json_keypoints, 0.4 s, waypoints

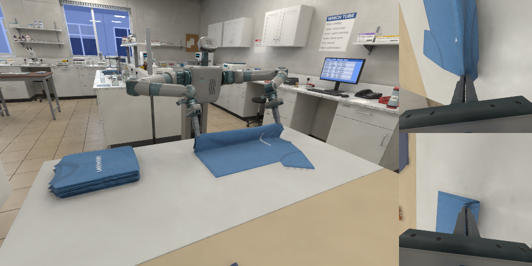R 632 -308 117, 50 1 -87, -87 0 -50, 4. L 630 315 118, 50 0 -86, -86 0 -50, 4. Base. Camera 1559 -745 555, -83 40 -38, 42 91 4
{"right": {"points": [572.3, -309.1, 221.2, 642.1, -308.3, 122.9, 621.6, -308.4, 111.2]}, "left": {"points": [569.5, 314.8, 221.5, 619.5, 314.7, 111.8, 640.0, 314.7, 123.7]}, "base": [0.0, 0.0, 0.000]}

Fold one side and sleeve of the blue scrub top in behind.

{"right": {"points": [578.5, -309.7, 225.4, 648.8, -309.1, 127.4, 628.3, -309.1, 115.6]}, "left": {"points": [576.0, 315.0, 225.7, 626.4, 314.9, 116.1, 646.9, 315.0, 128.1]}, "base": [-0.1, 0.0, 0.000]}
